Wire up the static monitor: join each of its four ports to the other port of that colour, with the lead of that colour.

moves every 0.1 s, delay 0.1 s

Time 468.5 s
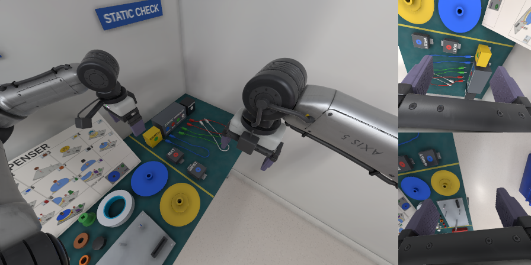C550 R526578296500600500581500442094e584543240 L440587329500600500419500558094e365561303

hold
R500498500 L500498500
R500491500e500492500 L500491500e500492500
R500483500e500483500 L500483500e500483500
R500475500e500476500 L500476500e500476500
R500472500e499474500 L500472500e501475500
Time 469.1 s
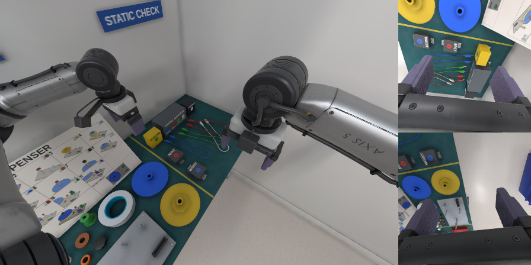C550 R526576296500600500581500442094e584542240 L440585329500600500419500558094e365559304

R500474500e499476500 L500474500e501476500
R500478500e500478500 L500477500e501478500
R500479500e500479500 L500479500e500479500
R500480500e500479500 L500480500e500479500
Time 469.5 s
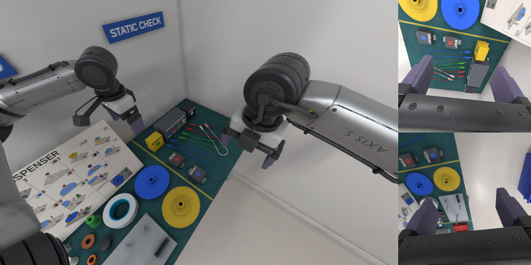C550 R526575296500600500581500442094e583541240 L440584329500600500419500558094e365559303

R500480500e500479500 L500480500e500479500
R500482500e501481500 L500482500e500480500
R500489500e501486501 L500489500e499485500
hold
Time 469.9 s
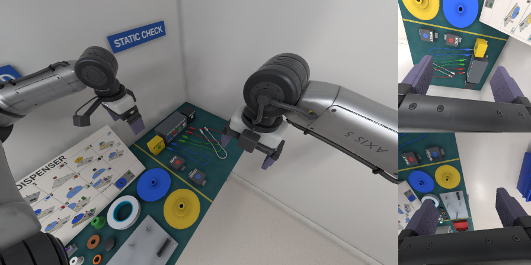C550 R526576296500600500581500442094e584541240 L440585329500600500419500558094e365559303

R500500500
hold
hold
hold
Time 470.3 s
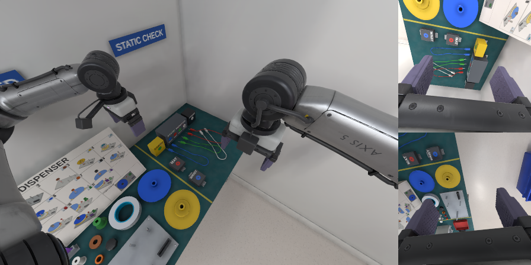C550 R526578296500600500581500442094e584543240 L440587329500600500419500558094e365561303

B503500496
B513500485
B528500468
B543500452
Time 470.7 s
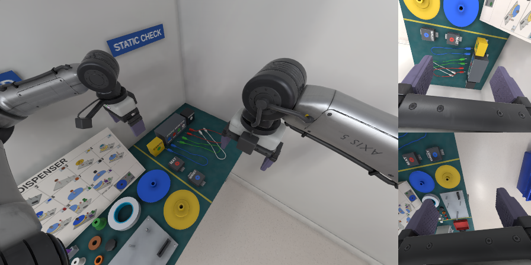C550 R526578296500600500581500441094e585543240 L441587329500600500419500559094e366561305

B554502439
B561505431
B563508427
B561510430
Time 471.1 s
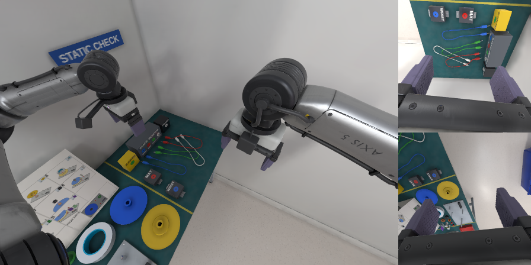C550 R530578297500600500580500440094e586543240 L445587332500600500420500560094e369561309

B555512436
B544512447
B531510461
B517506478
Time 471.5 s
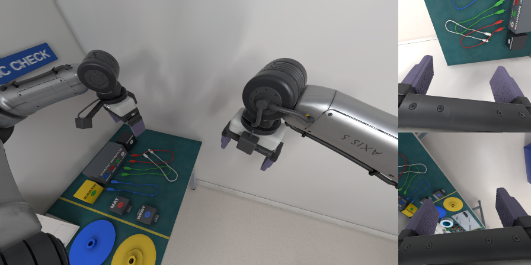C550 R528578297500600500580500441094e585544239 L443587331500600500420500559094e367561307

hold
hold
hold
hold
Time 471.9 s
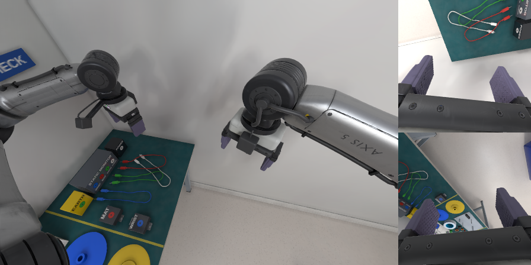C550 R525578296500600500582500442094e584543240 L439587328500600500419500558094e365561303

hold
hold
hold
hold
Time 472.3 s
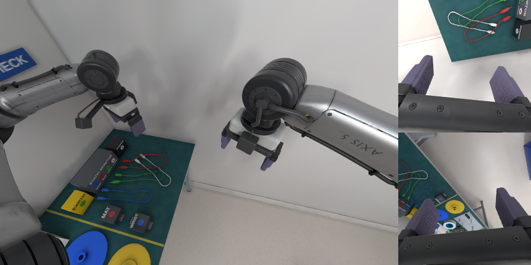C550 R526578296500600500581500442094e584543240 L440587329500600500419500558094e365561303

L500501500
L499503500
L498507501499501502500
L497511501498501503500
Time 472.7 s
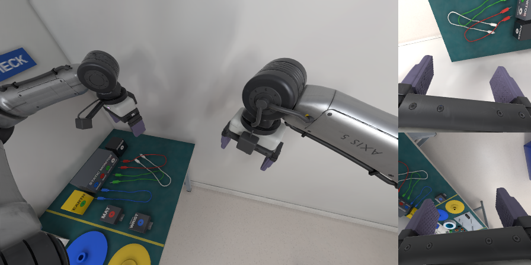C550 R526578296500600500581500442094e584543240 L440587329500600500419500558094e365561303

L496514502498502503500
L495517501498502503500
L493521501497502504500
L492525501497502506500
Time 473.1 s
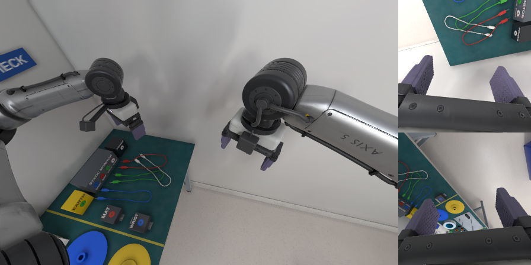C550 R526578296500600500581500442094e584543240 L438593329496600497420498560094e365563303

L490527500496503506500e499511501
L489529499496504507500e499512501
L486532498495504507500
L484533496495504508500
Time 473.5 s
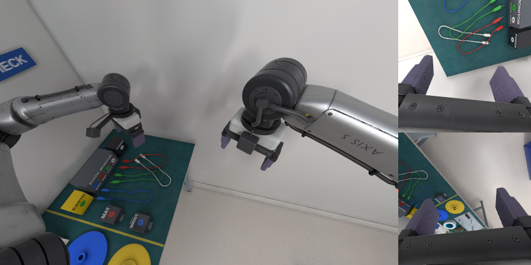C550 R526578296500600500581500442094e584543240 L434604329487599492423495563094e364566304

L482534495494504508500
L480535493494505509500
L478536491494505509500
L475535489493506509500
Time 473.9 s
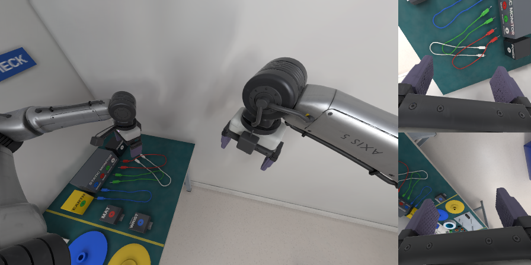C550 R526577296500600500581500442094e584543240 L427617327475596486428492569094e363570303

L473534488493506510500
L472533486493506510500
L471531484493506510500
L470528483492506510500
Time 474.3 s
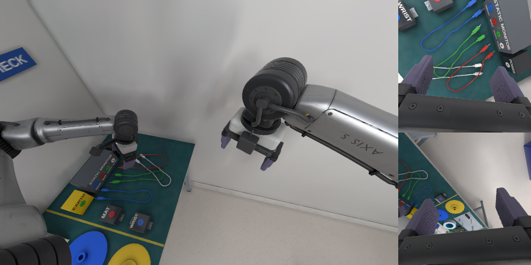C550 R526577296500600500581500442094e584543240 L416632322461590479435489575094e361573300

L468526482492506510500
L468523482492506510500e493502493
L468521481492506509500e493502493
L469518482492506509500e494501493
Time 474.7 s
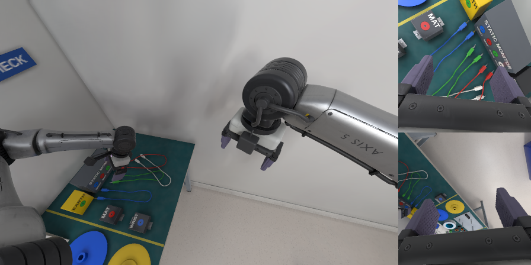C550 R526577296500600500581500442094e584543240 L403643315447580473443490582094e358576297

Re500500499 L470516482492506508500e496497495
L472512482492506508500e496496496
Re500500499 L471511482492506508500e497495496
L471510482493506508500
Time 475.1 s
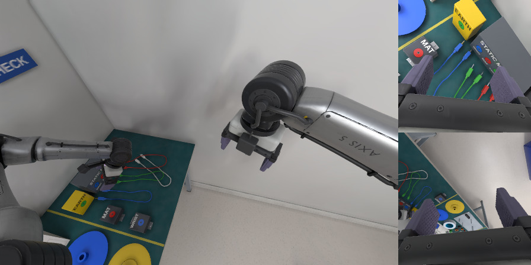C550 R526579296500600500581500442094e584544240 L392650308436571470451493587094e356576295

L476506485494505507500
L479505486494504506500
L483503489494504505500
L485502490495503504500
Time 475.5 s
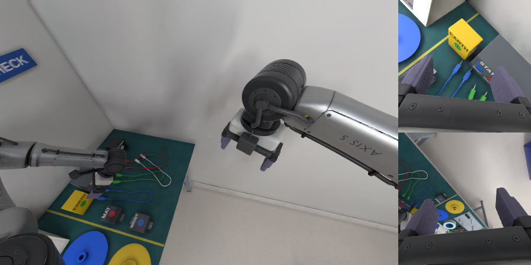C550 R526578296500600500581500442094e584543240 L382653302427561469458497591094e355575293

L488501492497502504500
Re499500500 L491501494498502503500e500496501
L494501497
hold
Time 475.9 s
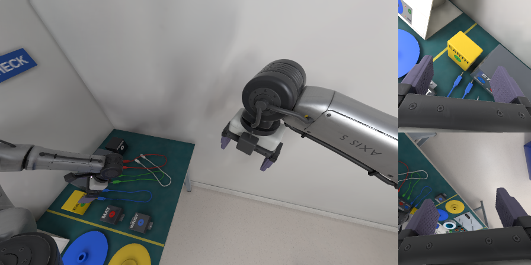C550 R526578296500600500581500442094e584543240 L377653299423555469462499592094e354574292

L499499500499500500500
hold
hold
L500506500500500500460
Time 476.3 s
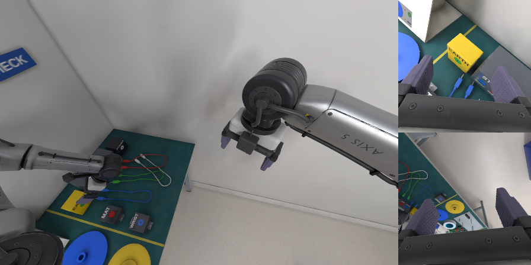C550 R526578296500600500581500442094e584543240 L376653298422554468462500593094e354573292

L500512500500500500460
L501522500500500500460
L501531499501500500460
L500536499501500500460
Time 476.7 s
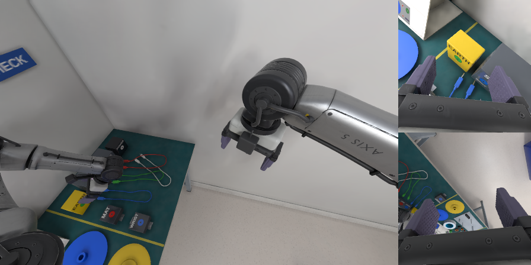C550 R526578296500600500581500442094e584543240 L376658298422554468462500593082e356575294

L500534500500500500463
L500526500
L501517500
L500509500
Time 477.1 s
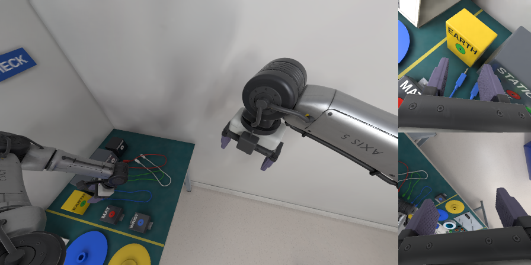C550 R526578296500600500581500442094e584543240 L376671298422554468462500593046e361583300

L500503500
hold
hold
L499507500500500500494
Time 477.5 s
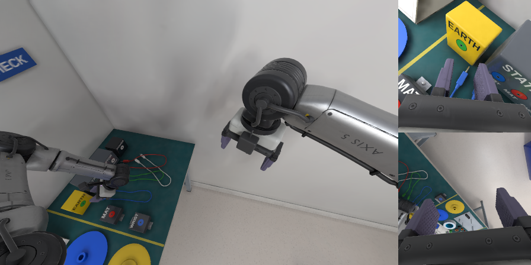C550 R526578296500600500581500442094e584543240 L376673298422554468462500593036e362584300

L498515500
L499521499
L499521499
L500517500
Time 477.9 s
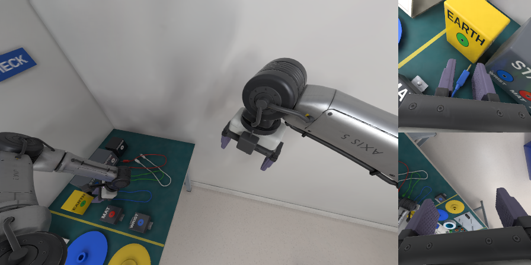C550 R526578296500600500581500442094e584543240 L375679298422554468462500593030e364587302

L499511500
L500505500
L500502500
hold
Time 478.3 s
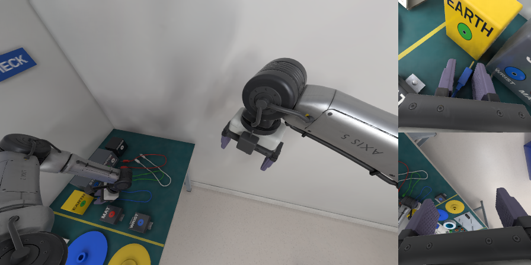C550 R526578296500600500581500442094e584543240 L375684298422554468462500593030e366591303

L500500500501499500470
hold
L500500500500500500500
hold
hold
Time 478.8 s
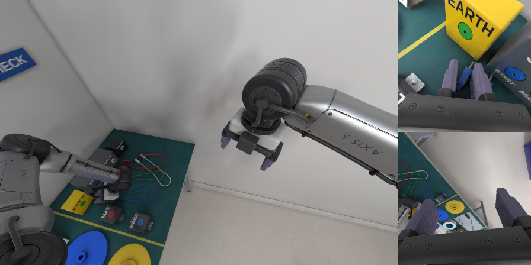C550 R526578296500600500581500442094e584543240 L375684298422554468462499592019e366591303

hold
hold
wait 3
L500495500
L500489500500500499500
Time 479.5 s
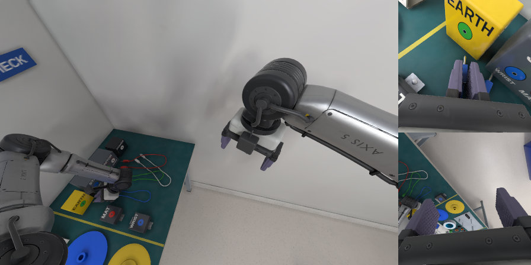C550 R526578296500600500581500442094e584543240 L375684298422554468462500592011e366591303

L501478500499502496500
L503469498499504491500
L508465495497506484500
L514467493496507478500
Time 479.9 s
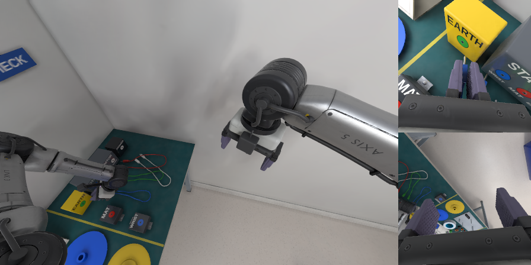C550 R526578296500600500581500442094e584543240 L376674297426561471466504594011e361584300

L522477489494508474500
L529487487494509472500
L534496485495509470500e488483482
L536499484495508469500e489487482
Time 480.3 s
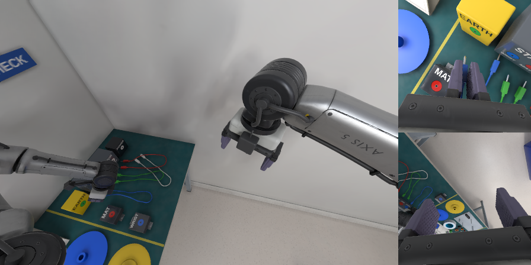C550 R526578296500600500581500442094e584543240 L386665293450582473482521596011e353571290

L535500485496509469500
L534500485497509470500
L533500486499510471500
L533501487500510472500
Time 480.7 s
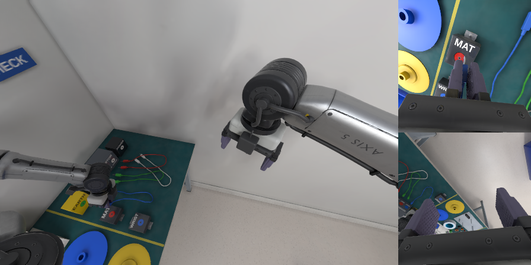C550 R526578296500600500581500442094e584543240 L400665286484595472506529596011e350566284

L533501487502511473500
L534501487503511475500
L535501486503512476500
L536502486503513476500
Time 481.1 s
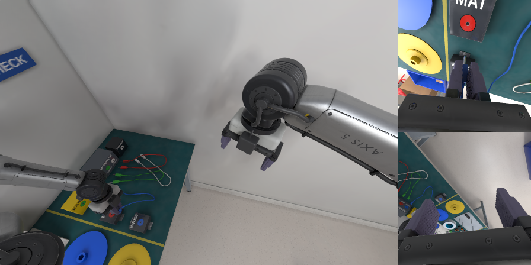C550 R526578296500600500581500442094e584543240 L414665281516596475530519593011e349564282

L536503486503513476500
L535504487502512478500
L527507489501510483500
L519509493501507488500
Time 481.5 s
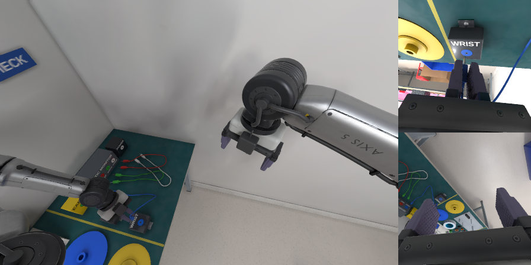C550 R526578296500600500581500442094e584543240 L428667275541587473550503587011e351568286

L509509496500503494500
L503508499500501498500
L500505500
L500502500500500500500
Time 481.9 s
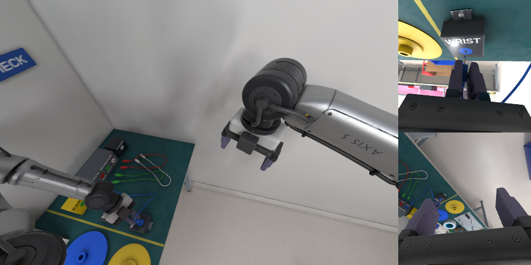C550 R526578296500600500581500442094e584543240 L432670274546584472554499584011e353573290

hold
hold
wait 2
L500501501
L500503501
